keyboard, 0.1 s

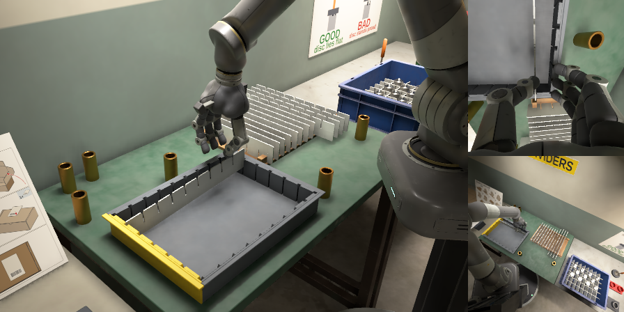R -21 539 967, -9 99 8, -74 -12 67, 24, tips 0 -25 176, 30 22 178, 0 22 178, -30 22 178. Base. Camera 1501, 1 51 86, 100 -2 0

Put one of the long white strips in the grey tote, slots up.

> f5
